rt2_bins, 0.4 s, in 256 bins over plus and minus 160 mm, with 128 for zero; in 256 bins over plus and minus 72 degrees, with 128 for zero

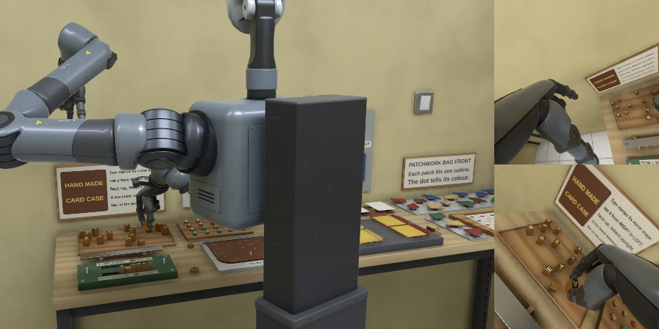R 587 -5 81, 0 0 -100, 100 -9 0, 4, tips 16 32 123, 25 61 125, 6 44 66, -13 41 59. L 570 207 414, 0 0 -100, -100 0 0, 71, tips 17 13 122, 29 -105 124, 6 -44 75, -13 -40 67. Base. Camera -787 705 578, 77 -61 -21, -62 -78 0

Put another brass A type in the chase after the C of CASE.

0 99 164 130 127 131 188 255 128 129 128 128 127 128 128 128 127 128 129 127 128 128 128 128 128 128 67 128 128 128 128 128 128 128 128 128 128 128 128 128 128 128
